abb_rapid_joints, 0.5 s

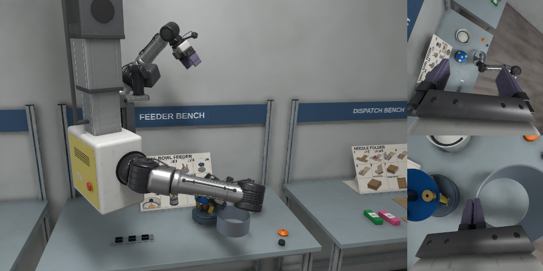R joints 78 46 -105 123 33 -70 -94, 489 -168 154, 57 5 -82, 10 -99 1, 2. L joints 135 18 -71 70 105 -100 51, 470 45 803, 50 -32 -80, -27 -94 20, 94. Torso joints 447. Base. Camera -470 -1156 922, 62 73 -29, 77 -64 2
T_ROB_R: MoveAbsJ [78.1,45.8,-105.0,123.4,33.4,-70.1,-93.7], vmax, fine, tool0;
T_ROB_R: g_MoveTo 1.6;
T_ROB_L: MoveAbsJ [134.8,18.0,-71.4,69.7,104.9,-99.8,51.0], vmax, fine, tool0;
T_ROB_L: g_MoveTo 94.0;
Set_torso [446.8];
Set_base [0.0,0.0,0.0];

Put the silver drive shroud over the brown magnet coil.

T_ROB_R: MoveAbsJ [85.4,38.3,-101.6,125.6,42.5,-76.1,-97.6], vmax, fine, tool0;
T_ROB_R: g_MoveTo 0.0;
T_ROB_L: MoveAbsJ [134.8,18.0,-71.4,69.8,104.9,-99.7,51.1], vmax, fine, tool0;
